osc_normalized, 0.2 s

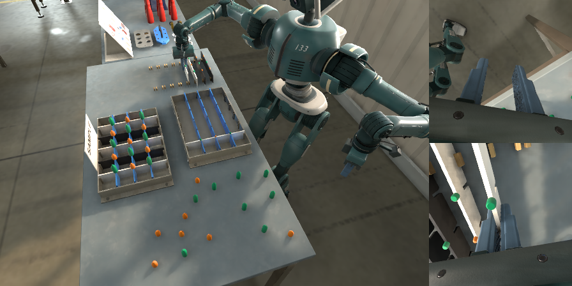R 281 -521 65, 0 0 -100, 92 -39 1, 4. L 275 445 175, 1 0 -100, 96 27 0, 32. Base. Camera 931 558 898, -40 -50 -76, -78 62 0

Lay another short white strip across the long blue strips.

[0.055, 0.121, 0.186, 0.000, -0.007, -0.194, 1.00, 0.000, 0.000, 0.000, 0.000, 0.000, 0.000, 0.42, 0.000, 0.000, 0.000]
